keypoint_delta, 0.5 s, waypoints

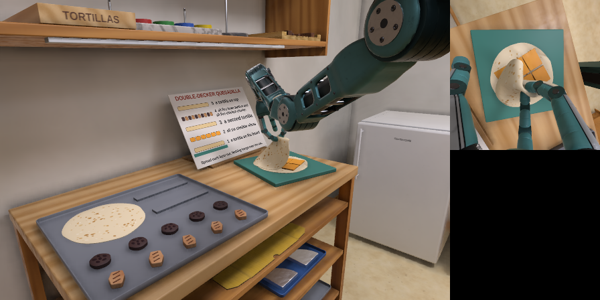R 186 266 1053, 33 94 -3, -9 0 -100, 65, tips 0 -102 144, 8 5 151, -9 5 152. Base. Camera 384, -1 28 96, 100 3 0

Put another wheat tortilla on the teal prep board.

R545554506519492479514493509t500499500i493496496m509495495 B500500500
